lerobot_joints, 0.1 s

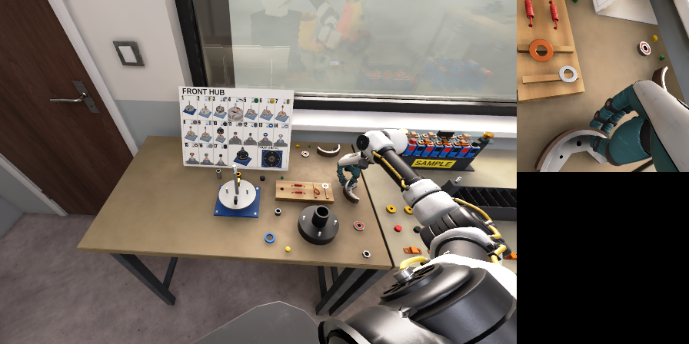R joints 9 57 75 67 -69 -29, 402 -579 24, -21 -5 -98, 94 26 -22, 4, tips 15 36 124, 24 54 126, 6 56 125, -10 41 61, -21 40 55. Torso joints 400. Base. Head -27 46. Camera 68 -43 653, 61 -31 -73, -45 -89 0
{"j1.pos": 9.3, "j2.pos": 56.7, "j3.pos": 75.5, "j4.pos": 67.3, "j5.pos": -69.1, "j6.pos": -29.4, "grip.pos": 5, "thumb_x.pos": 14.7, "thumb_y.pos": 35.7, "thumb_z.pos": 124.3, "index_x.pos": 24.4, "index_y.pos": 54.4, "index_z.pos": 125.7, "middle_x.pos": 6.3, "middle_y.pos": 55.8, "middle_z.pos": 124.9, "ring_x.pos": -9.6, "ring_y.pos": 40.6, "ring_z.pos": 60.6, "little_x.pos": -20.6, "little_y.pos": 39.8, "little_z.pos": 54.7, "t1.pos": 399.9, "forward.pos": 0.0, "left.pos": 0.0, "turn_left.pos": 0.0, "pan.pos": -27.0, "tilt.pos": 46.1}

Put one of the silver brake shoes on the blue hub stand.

{"j1.pos": 9.6, "j2.pos": 56.6, "j3.pos": 75.7, "j4.pos": 67.0, "j5.pos": -69.6, "j6.pos": -29.3, "grip.pos": 0, "thumb_x.pos": 17.1, "thumb_y.pos": 57.5, "thumb_z.pos": 115.7, "index_x.pos": 21.6, "index_y.pos": 43.7, "index_z.pos": 121.5, "middle_x.pos": 5.6, "middle_y.pos": 47.4, "middle_z.pos": 120.8, "ring_x.pos": -9.6, "ring_y.pos": 40.6, "ring_z.pos": 58.5, "little_x.pos": -20.6, "little_y.pos": 39.7, "little_z.pos": 53.0, "t1.pos": 399.9, "forward.pos": 0.0, "left.pos": 0.1, "turn_left.pos": 0.0, "pan.pos": -27.0, "tilt.pos": 46.1}
